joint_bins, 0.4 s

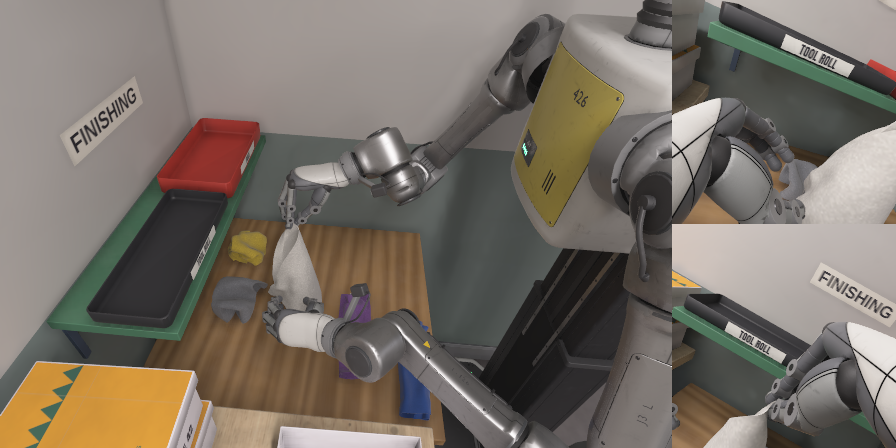R joints 23 16 -52 125 -18 -85 60, 551 -3 371, 37 19 -91, 92 6 39, 0, tips 17 43 135, 25 54 136, 7 52 136, -11 52 131. L joints -2 29 -35 117 9 -33 85, 535 103 245, 22 -82 -53, -97 -26 0, 39, tips 14 -23 134, 25 -79 135, 7 -79 135, -11 -79 131. Torso joints 938. Base. Camera 437 574 885, 3 -75 -66, -100 -8 4

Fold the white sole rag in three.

128 128 128 128 128 128 128 1 128 128 128 128 128 128 128 128 128 128 128 128 128 128 128 128 128 128 128 99 128 128 128 128 128 128 128 128 128 128 128 128 128 128 128 128
